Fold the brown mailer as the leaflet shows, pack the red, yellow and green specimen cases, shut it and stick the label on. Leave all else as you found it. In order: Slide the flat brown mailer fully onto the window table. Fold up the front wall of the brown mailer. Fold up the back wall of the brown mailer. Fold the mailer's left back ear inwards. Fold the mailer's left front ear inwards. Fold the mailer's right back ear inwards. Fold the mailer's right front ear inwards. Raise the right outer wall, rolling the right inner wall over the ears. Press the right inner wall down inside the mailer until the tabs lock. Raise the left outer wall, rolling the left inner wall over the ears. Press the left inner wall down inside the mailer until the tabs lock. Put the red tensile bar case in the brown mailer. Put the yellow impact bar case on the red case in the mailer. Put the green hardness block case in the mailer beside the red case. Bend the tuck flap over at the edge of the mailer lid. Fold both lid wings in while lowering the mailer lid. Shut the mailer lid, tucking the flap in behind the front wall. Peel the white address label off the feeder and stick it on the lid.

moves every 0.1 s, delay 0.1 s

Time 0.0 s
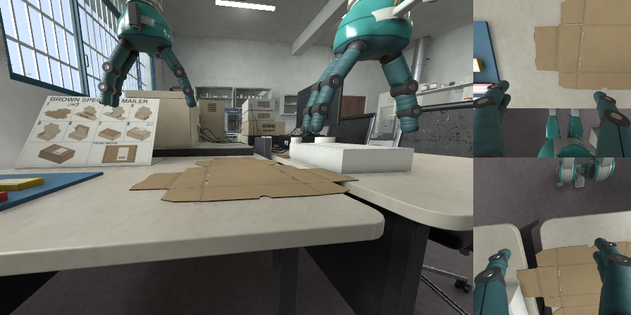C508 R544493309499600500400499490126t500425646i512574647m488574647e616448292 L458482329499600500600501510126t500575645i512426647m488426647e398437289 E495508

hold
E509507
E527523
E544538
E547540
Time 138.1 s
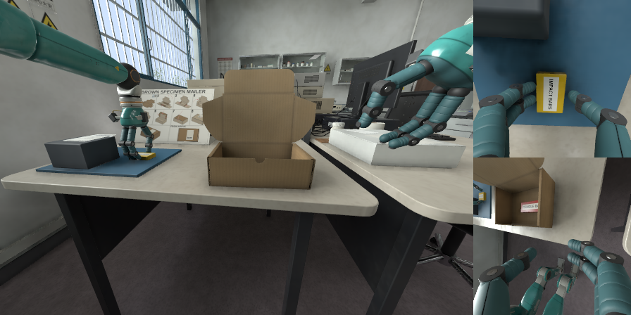C518 R561507321451584524587549506048t500467646i512533647m488532647e634450247 L417537381500600500512500599048t500533645i512468646m488468647e408467308 E507518

Lt500496500i500505500m500505500
Lt500499500i500501500m500501500
Lt500495499i500504499m500504499
Lt500489497i500508498m500508498
Lt500484495i500511497m500512497
L500492500t500485496
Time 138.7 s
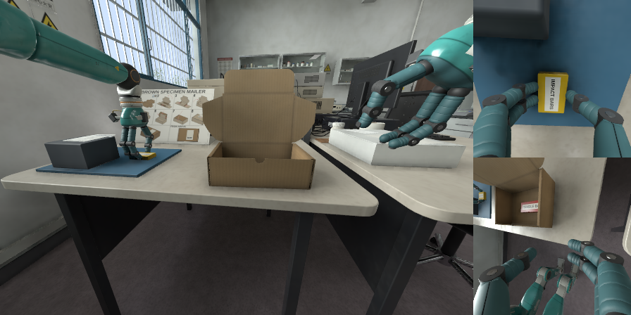C518 R561507321451584524587549506048t500467646i512533647m488532647e634450247 L417537381500600500512500599041t500529645i512471646m488471646e408467308 E507518

L500476500t500485496i500512497m500512497
L500464500
L500460500
L501461500
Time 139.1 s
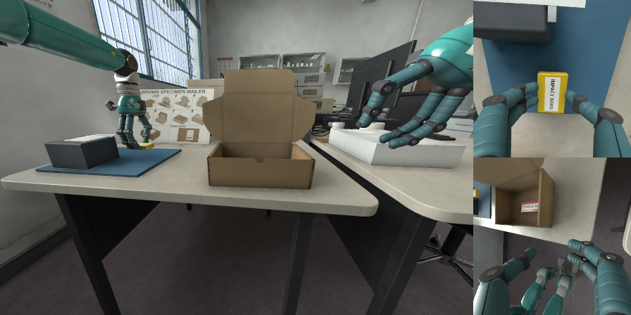C518 R561507321451584524587549506048t500467646i512533647m488532647e634450247 L417526381500600500512500599040t500528645i512472646m488472646e407463307 E507518

L500462500
L500471499
L500486499
L500497500
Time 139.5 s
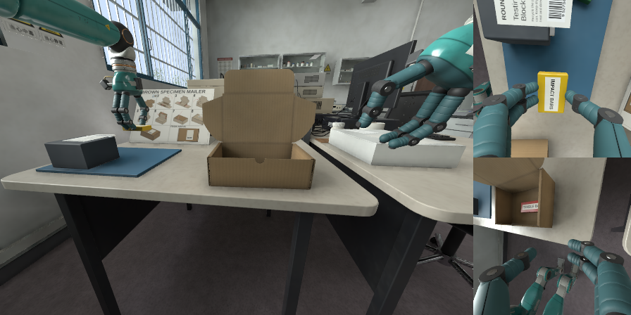C518 R561507321451584524587549506048t500467646i512533647m488532647e634450247 L418512381500600500512500599040t500528645i512472646m488472646e407456307 E507518

hold
hold
L519499488
L537499475500499500500
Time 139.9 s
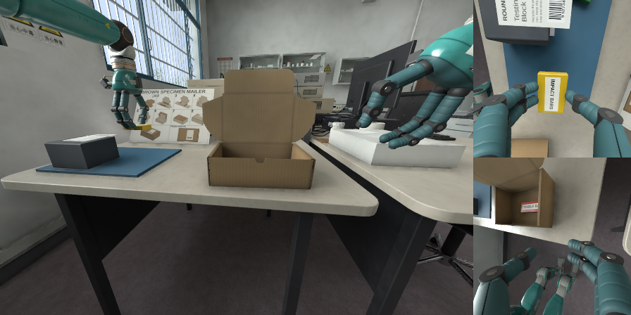C518 R561507321451584524587549506048t500467646i512533647m488532647e634450247 L417512381500600500512500599040t500528645i512472646m488472646e408456307 E507518

L543499470e484490490
L543499470
L544499470499499500500
L544500471
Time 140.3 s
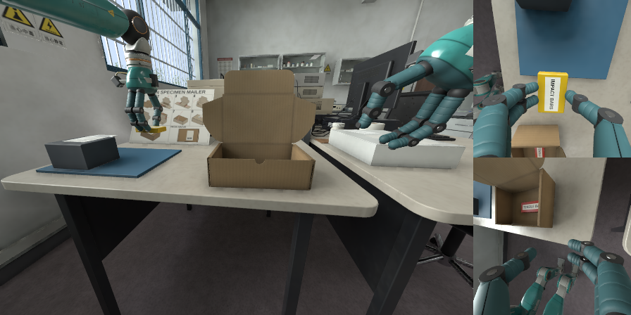C518 R561508320451584524587549506048t500467646i512533647m488532647e634450247 L437513368499600500511500599040t500528645i512472646m488472646e401452303 E507518

L543499471499499499500
L543499472
L546499476500499499500
L548499481500499500500e522496511
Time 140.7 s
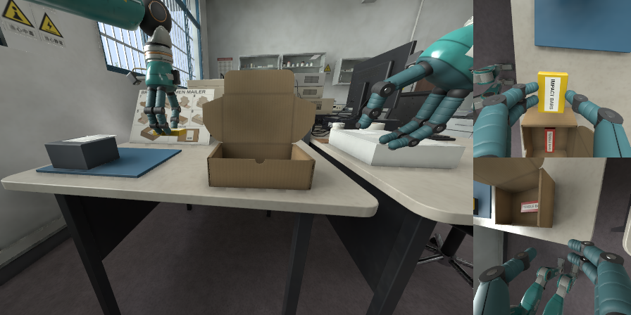C518 R561508320451584524587549506048t500467646i512533647m488532647e634450247 L457512355500600500510500600040t500528645i512472646m488472646e403451303 E507518

L550500487e529497513
L551500493499499500500e536501515
L552501497e540501514
L552501499
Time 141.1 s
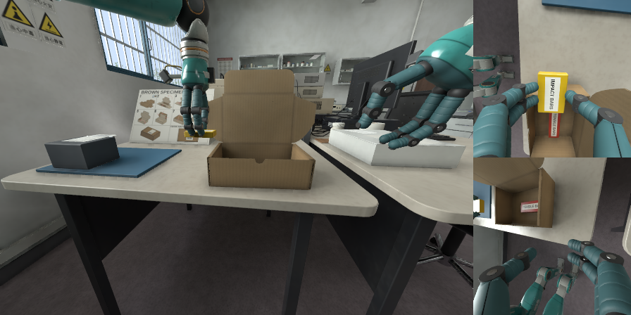C518 R561508320451584524587549506048t500467646i512533647m488532647e634450247 L479512351499600500508500600040t500528645i512472646m488472646e415451309 E507518

L551500499
L551500499500499499500
L552500500
L551502500501499500500
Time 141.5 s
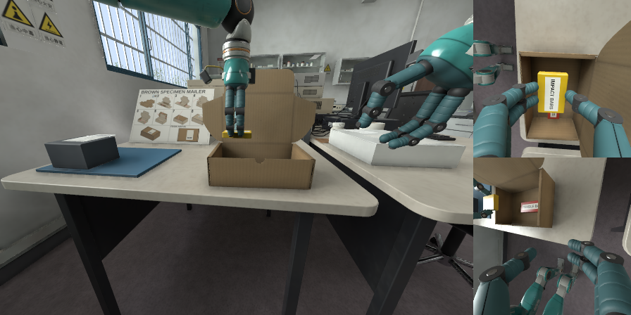C518 R561508321451584524587549506048t500467646i512533647m488532647e634450247 L499513351500600499507501600040t500528645i512472646m488472646e435451314 E507518

L546509500
L538518500
L522529502
L507536503
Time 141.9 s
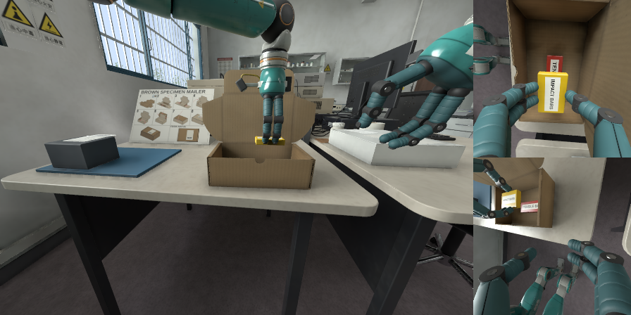C518 R561508321451584524587549506048t500467646i512533647m488532647e634450247 L520517351499600499506501600040t500528645i512472646m488472646e455455314 E507518

L500534502
L500527501
L500521500
L500518500
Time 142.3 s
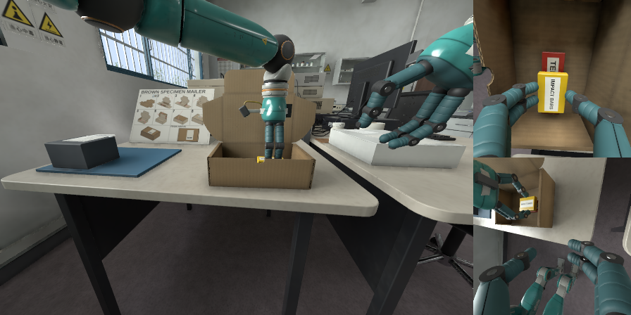C518 R561508321451584524587549506048t500467646i512533647m488532647e634450247 L522531352500600500506500600040t500528645i512472646m488472646e458463314 E507518

L500510500
hold
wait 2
L499503500t500493498i500506499m500506499
Lt500501500i500501500m500501500
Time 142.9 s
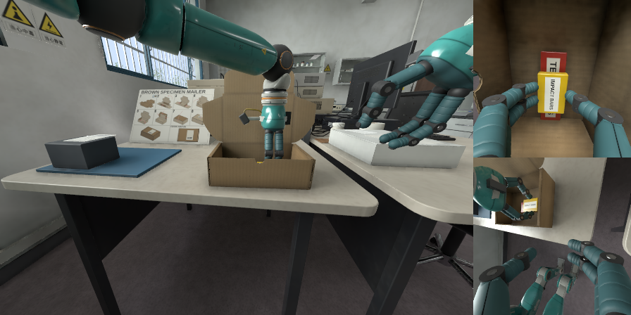C518 R561508321451584524587549506048t500467646i512533647m488532647e634450247 L522536352500600500506500600040t500528645i512472646m488472646e458465314 E507518

Lt500502500i500499500m500499500
Lt500502500i500497500m500497500
Lt500503500i500496500m500496500
Lt500505500i500494500m500494500
Lt500505500
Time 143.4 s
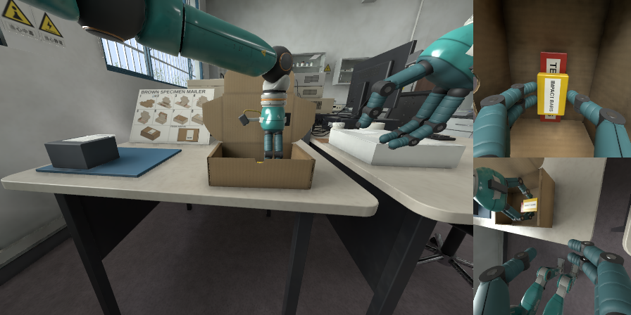C518 R561508321451584524587549506048t500467646i512533647m488532647e634450247 L521536352500600500506500600045t500531645i512469646m488470646e458466314 E507518

hold
hold
hold
L500487500
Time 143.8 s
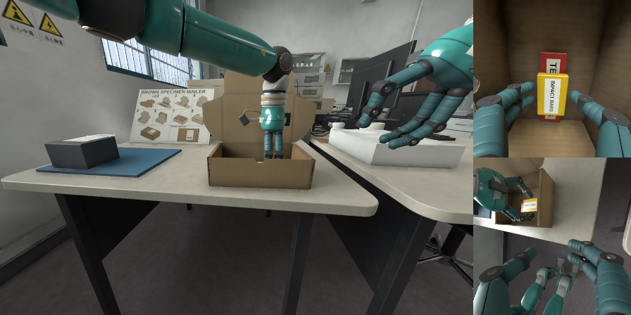C518 R561508321451584524587549506048t500467646i512533647m488532647e634450247 L521536352500600500506500600054t500536645i512465646m488465646e458466314 E507518

L500466499
L497453498500501500500
L490452498500504500500
L477464499500509500500
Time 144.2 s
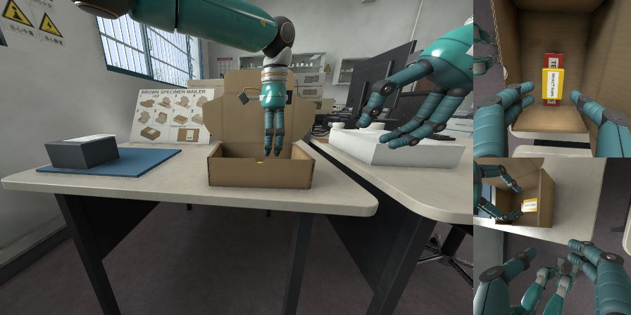C518 R561508321451584524587549506048t500467646i512533647m488532647e634450247 L520521351500600500508500600055t500536645i512464646m488464646e457459314 E507518

L460482501500514500500
L450496502499518500500
L447499502499520500500
L448499501500520500500e453494495
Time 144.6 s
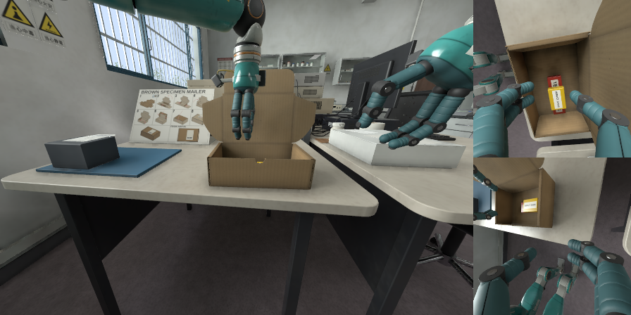C518 R561508321451584524587549506048t500467646i512533647m488532647e634450247 L502514351500600500530500595055t500536645i512464646m488464646e440453315 E507518

L448499501500520500500
L448499502500520501500
L447499502500520501500
L447498502499521500500
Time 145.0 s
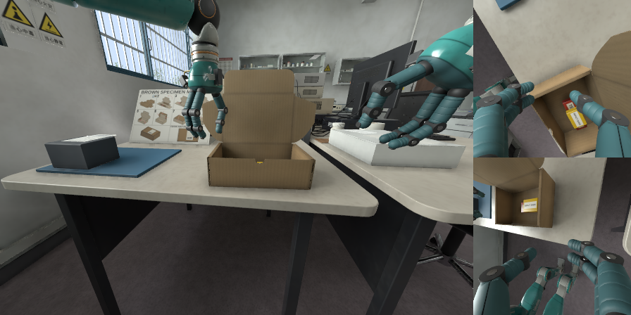C518 R561508320451584524587549506048t500467646i512533647m488532647e634450247 L479514352500600501558500582055t500536645i512464646m488464646e420452311 E507518

L447498503499524500500
L448498503500527500500
L450497503501529500500
L451497503500530500500
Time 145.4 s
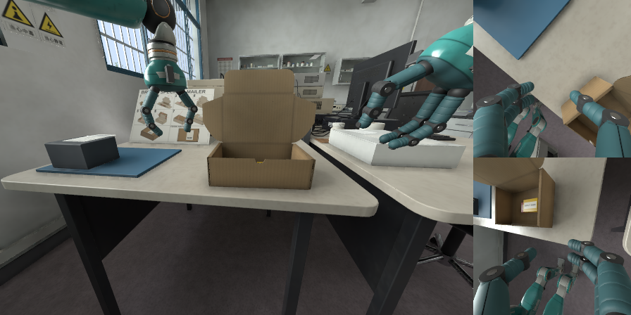C518 R561508320451584524587549506048t500467646i512533647m488532647e634450247 L456512353500600500584500554055t500536645i512464646m488464646e402452304 E507518

L453497503500531501500
L464498503500524501500
L483499502500512500500
hold
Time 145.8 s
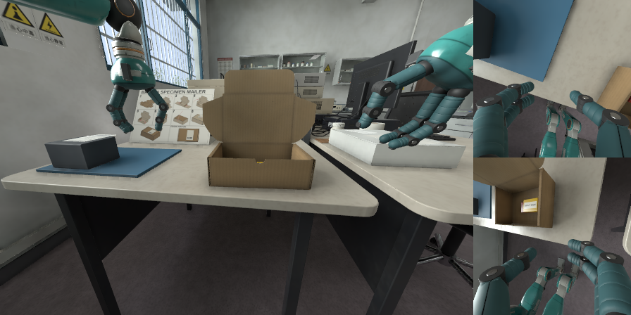C518 R561508320451584524587549506048t500467646i512533647m488532647e634450247 L438511354500600500598500519055t500536645i512464646m488464646e392452296 E507518

hold
hold
B504500500
B515500500
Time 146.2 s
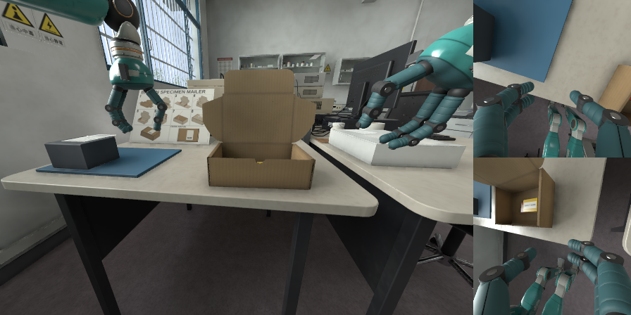C518 R561508320451584524587549506048t500467646i512533647m488532647e634450247 L438511354500600500598500517055t500536645i512464646m488464646e391452296 E507518

B530500500
B544500500
B553500500
B556500500
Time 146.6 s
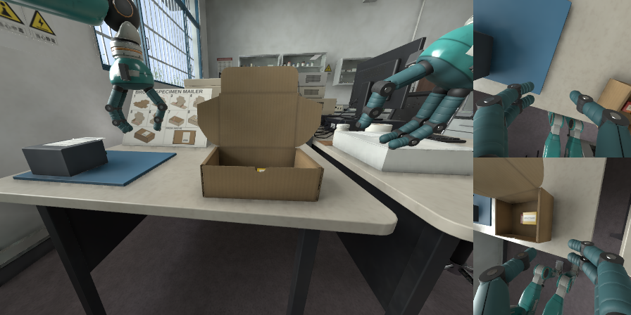C518 R561508320451584524587549506048t500467646i512533647m488532647e634450244 L438511354500600500598500518055t500536645i512464646m488464646e391452293 E507518

B553500501
L500499499 B546500501
B534500500
B519500500
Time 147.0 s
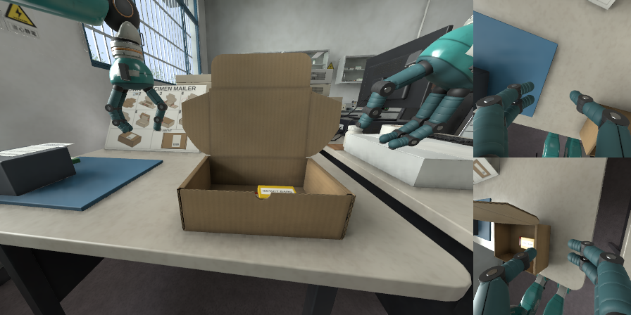C519 R561508320451584524587549506048t500467646i512533647m488532647e634450244 L438512354500600500598500518055t500536645i512464646m488464646e391452293 E507518

hold
hold
hold
hold
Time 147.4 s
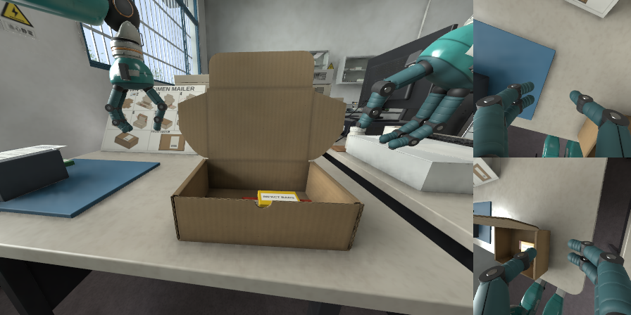C518 R561508321451584524587549506048t500467646i512533647m488532647e634450247 L438511354500600500598500518055t500536645i512464646m488464646e391452296 E507518

hold
hold
hold
L476501503500505500500
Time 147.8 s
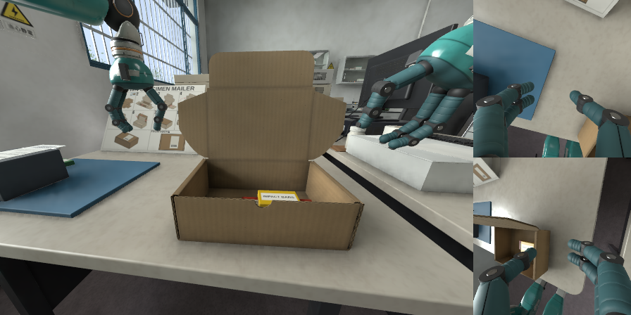C518 R561508320451584524587549506048t500467646i512533647m488532647e634450247 L438511354500600500598500518055t500536645i512464646m488464646e391452296 E507518

L453503507500511500500
L444504507500512500500
L445504507501512500500
L445503507501513500500
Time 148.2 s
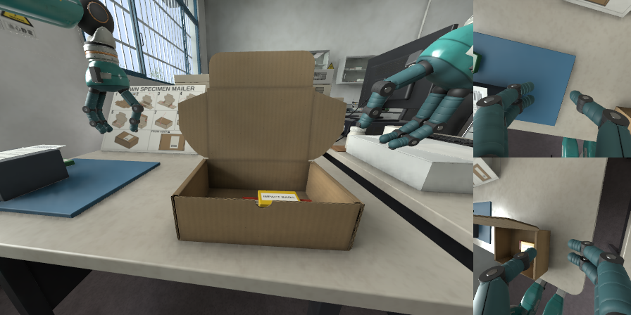C518 R561508320451584524587549506048t500467646i512533647m488532647e634450247 L419513356500600500600500503055t500536645i512464646m488464646e386453291 E507518

L445503507500513500500
L445504507500512501500
L445504507501512501500
L446503507501513500500e499501500
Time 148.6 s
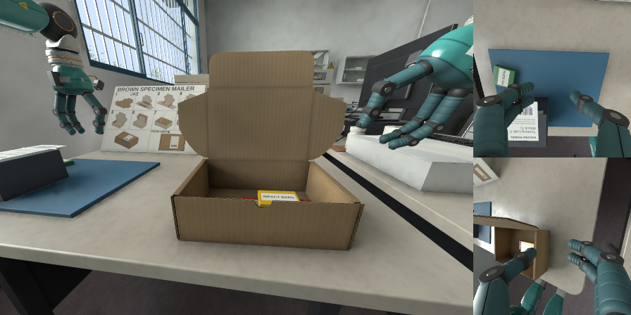C518 R561508320451584524587549506048t500467646i512533647m488532647e634450247 L397514359500600499599500486055t500536645i512464646m488464646e381454286 E507518

L446503507500513500500e503502504
L446503508501513501500
L449504507501512501500
L468502504500507501500
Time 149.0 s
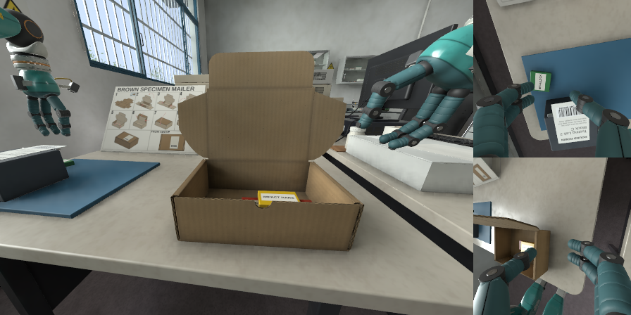C518 R561508320451584524587549506048t500467646i512533647m488532647e634450247 L373515361501600500595499468055t500536645i512464646m488464646e382456288 E507518

L490501502
hold
hold
L500517500t500505500i500496500m500495500
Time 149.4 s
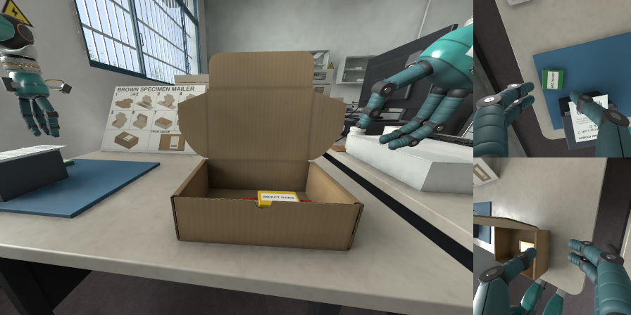C518 R561508320451584524587549506048t500467646i512533647m488532647e634450247 L365516362500600500592500462055t500536645i512464646m488464646e385458291 E507518

L500534500501501500500t500511500i500490500m500490500
L501538500
L500532500500500500500
L500529500m500497500
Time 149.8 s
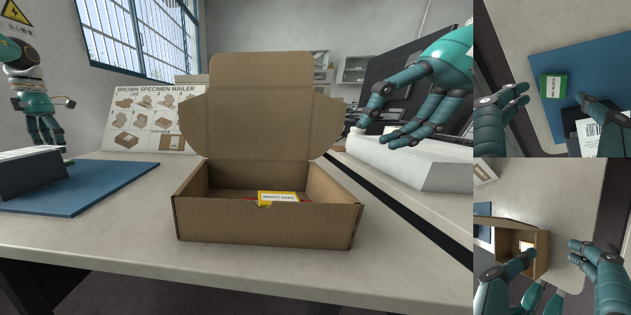C518 R561508320451584524587549506048t500467646i512533647m488532647e634450247 L365527362500600500592500461070t500545645i512457646m488457647e384462290 E507518

L500526500
L500516500
hold
hold
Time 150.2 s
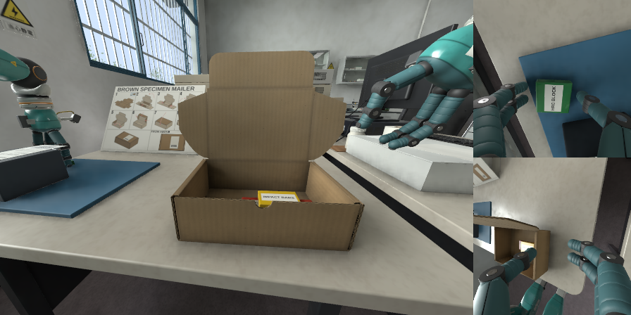C518 R561508320451584524587549506048t500467646i512533647m488532647e634450247 L365538362500600500592500461075t500547645i512455646m488454647e385468291 E507518

hold
L500500500
hold
hold
L499500500
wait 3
Lt500494500i500506500m500505500
hold
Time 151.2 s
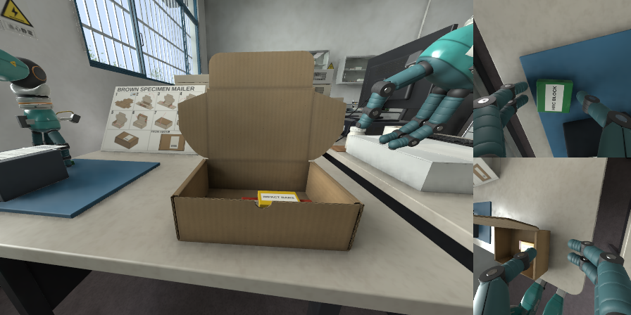C518 R561508320451584524587549506048t500467646i512533647m488532647e634450247 L365538362500600500592500461075t500547645i512455646m488454647e385468291 E507518

Lm500505500
Lt500495500i500505500m500505500
Lt500495500i500505500m500505500
Lt500495500i500505500m500505500
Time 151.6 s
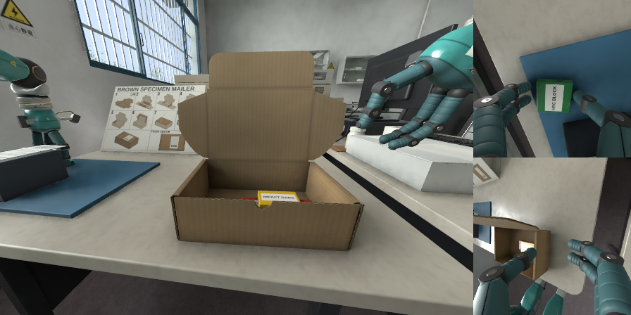C518 R561508320451584524587549506048t500467646i512533647m488532647e634450247 L365538362500600500592500461065t500542645i512460646m488459647e385468291 E507518

Lt500495500i500505500m500505500
Lt500501500i500505500m500505500
Li500505500m500505500
Li500500501m500505500
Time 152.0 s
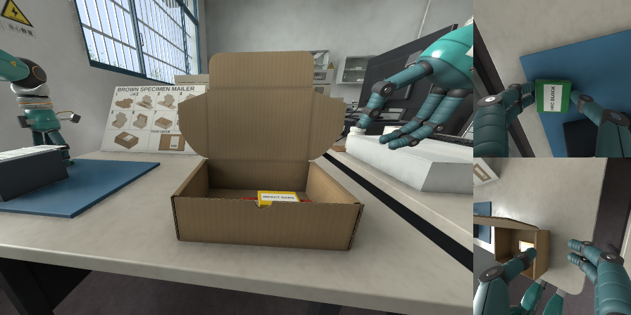C518 R561508320451584524587549506048t500467646i512533647m488532647e634450247 L365538362500600500592500461054t500537645i512466646m488465647e385468291 E507518

Li500499500m500505500
Lm500505500
Lt500496500i500503499m500502499
Lt500490499i500508499m500506499
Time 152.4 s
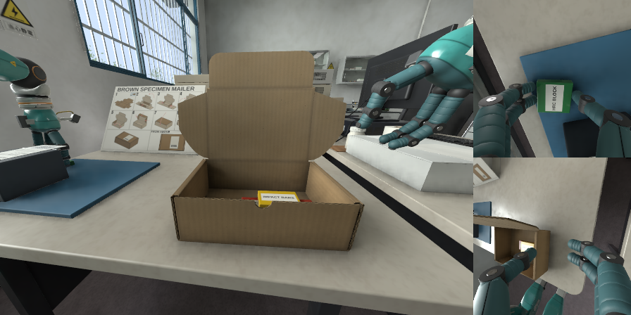C518 R561508320451584524587549506048t500467646i512533647m488532647e634450247 L365538362500600500592500461054t500539645i512466647m488469647e385468291 E507518

Lt500484498i500512498m500510498
Lt500484497i500511498m500512497
L500491500t500484497i500512498m500513497
L500476500t500484497
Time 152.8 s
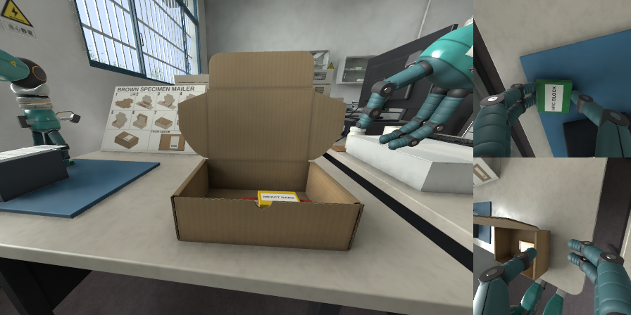C518 R561508320451584524587549506048t500467646i512533647m488532647e634450247 L365538362500600500592500461050t500537645i512469646m488470647e385468291 E507518

L500464500
L501461499m500513497
L500461499
L500462500
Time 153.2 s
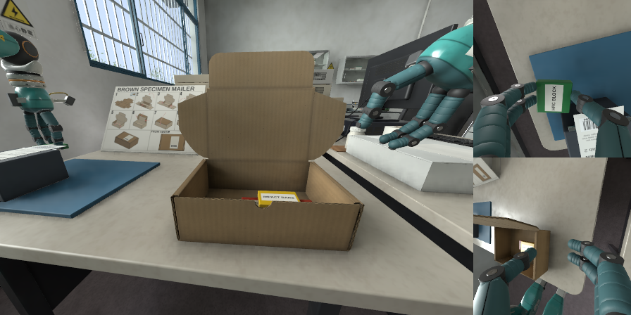C518 R561508320451584524587549506048t500467646i512533647m488532647e634450247 L365523362500600500592500461050t500537645i512469646m488470646e384462290 E507518

L501471500
L500486500
hold
hold
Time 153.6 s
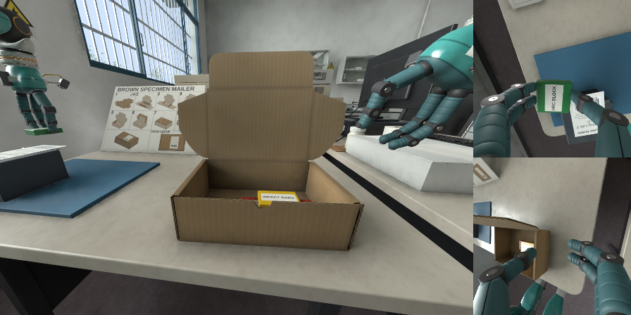C518 R561508320451584524587549506048t500467646i512533647m488532647e634450247 L365513362500600500592500461050t500537645i512469646m488470646e384457290 E507518

hold
L516499492500495500500
L532499483500489500500
L539499477500486500500
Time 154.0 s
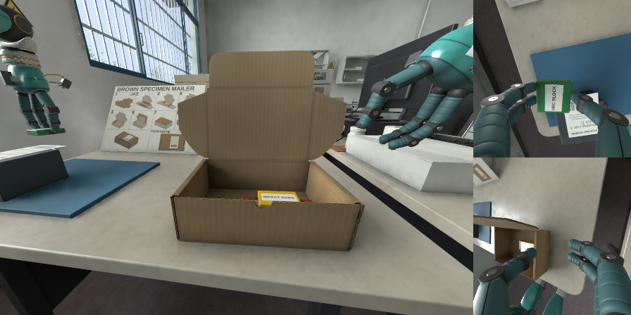C518 R561508320451584524587549506048t500467646i512533647m488532647e634450247 L368513361500600500593500464050t500536645i512469646m488470646e382456288 E507518

L544500474499484499500e485487476
L548500473499483499500
L549499473499483499500
L548499473499483499500
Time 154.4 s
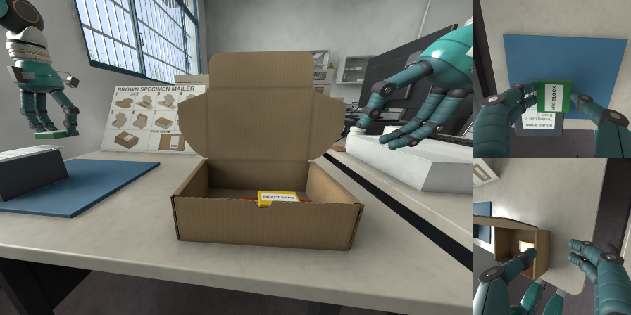C518 R561508320451584524587549506048t500467646i512533647m488532647e634450247 L389513349499600500599501490050t500536645i512469646m488470646e375451277 E507518

L548499473500483499500
L548499473500483499500
L548499473499483500500
L548499474499483500500
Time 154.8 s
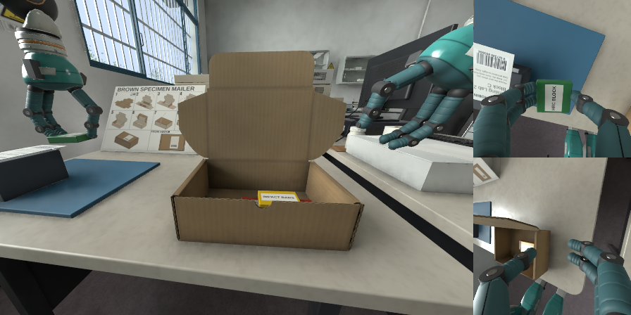C518 R561508320451584524587549506048t500467646i512533647m488532647e634450247 L411513337500600501599500516050t500536645i512469646m488470646e373449273 E507518

L548499473499482499500
L548499473499482499500e508496511
L548499473499483499500e512496516
L548499473499483500500e513502520
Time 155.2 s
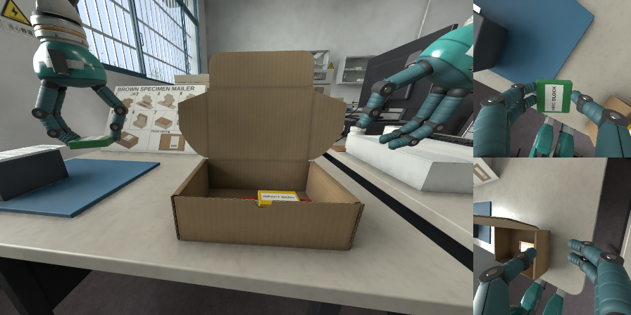C518 R561508321451584524587549506048t500467646i512533647m488532647e634450247 L429513327499600501593500538050t500536645i512469646m488470646e375448276 E507518

L548499474499482500500e517503524
L549500476499481500500e522502528
L551499480500477499500e528502531
L551500485500473499500e534503533
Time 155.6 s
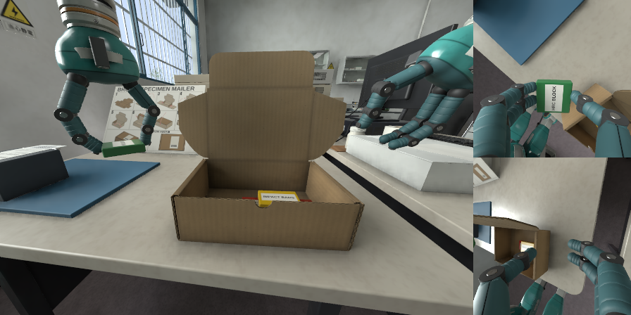C518 R561508320451584524587549506048t500467646i512533647m488532647e634450247 L454512315499600500576500564050t500536645i512469646m488470646e383449287 E507518

L551500492499470500500e540501534
L550501497499468500500
L548501501500467500500
L543506502500469500500
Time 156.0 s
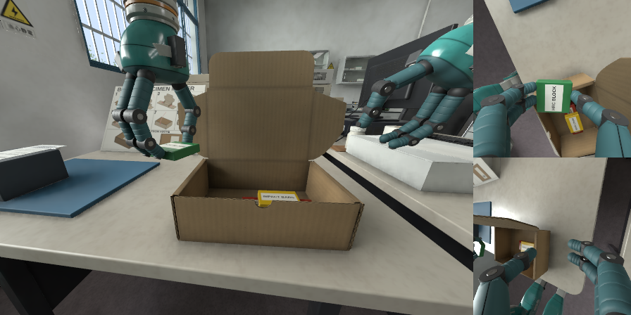C518 R561508321451584524587549506048t500467646i512533647m488532647e634450247 L476513312499600500540500592050t500536645i512469646m488470646e400450302 E507518

L537515502500474500500
L526527503500481499500
L512537503500491499500
L502539502
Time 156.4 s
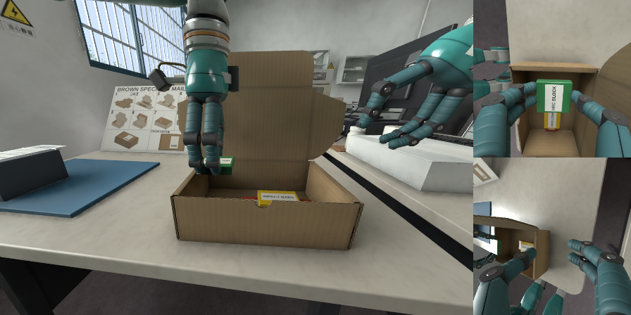C518 R561508321451584524587549506048t500467646i512533647m488532647e634450247 L490522313500600500507500600050t500536645i512469646m488470646e416454310 E507518

L499534501e503516502
L499528501
L500522501
L500516500
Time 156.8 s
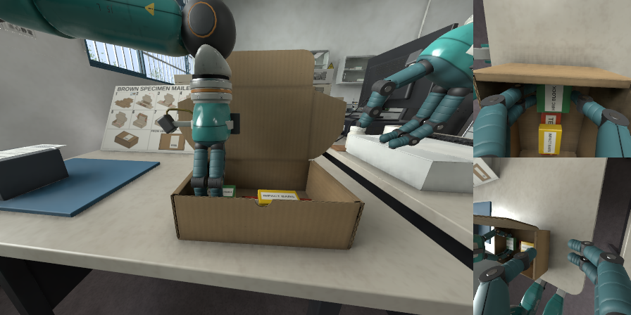C518 R561507321451584524587549506048t500467646i512533647m488532647e634450247 L490536314500600500506500600050t500536645i512469646m488470646e417461312 E507518

hold
L500501500
hold
hold
Lt500491499i500507499m500507499
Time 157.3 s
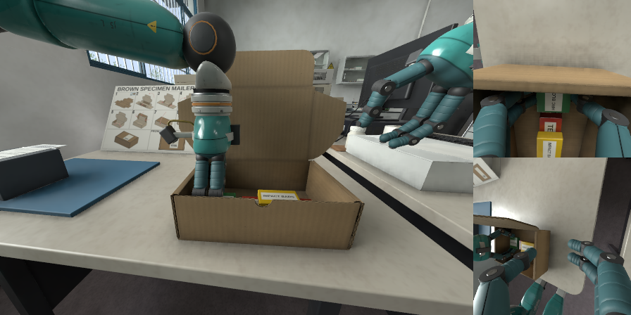C518 R561507321451584524587549506048t500467646i512533647m488532647e634450247 L490539314500600500507500600050t500537645i512469646m488470647e418464312 E507518

Lt500499500i500501500m500501500
Lt500501500i500499500m500499500
Lt500503500i500497500m500497500
Lt500503500i500496500m500496500
Lt500505500i500492500m500492500
Lt500503500
Lt500501500i500495500
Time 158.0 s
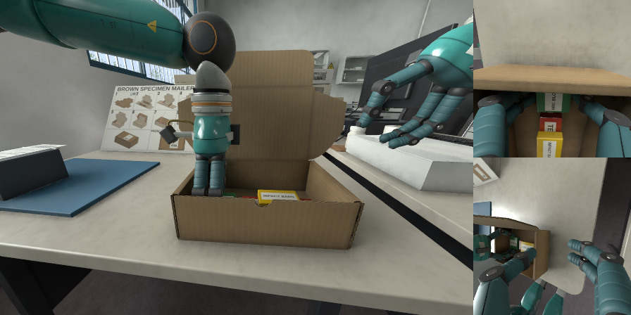C518 R561507321451584524587549506048t500467646i512533647m488532647e634450247 L490539314500600500507500600057t500540645i512466647m488466647e418464312 E507518

Lt500499500i500498500
hold
L500490500
L500467499
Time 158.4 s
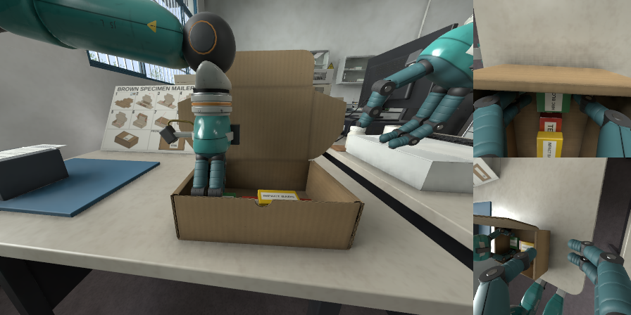C518 R561507321451584524587549506048t500467646i512533647m488532647e634450247 L490538314500600499507501600064t500542645i512460647m488460647e418464312 E507518

L500450498
L500445498e498469496
L500455498e499474496
L500477499e501488498
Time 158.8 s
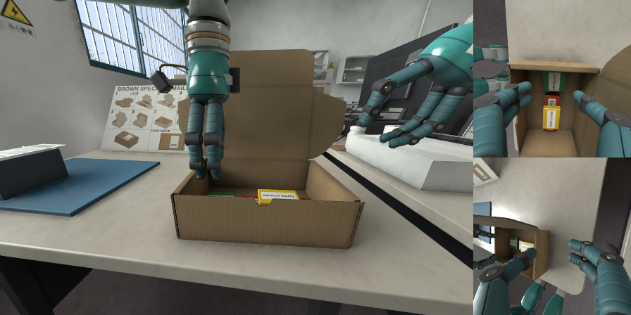C518 R561507321451584524587549506048t500467646i512533647m488532647e634450247 L490517313500600500507500600064t500541645i512460647m488460647e416453311 E507518

Le500495499
hold
hold
B496500500
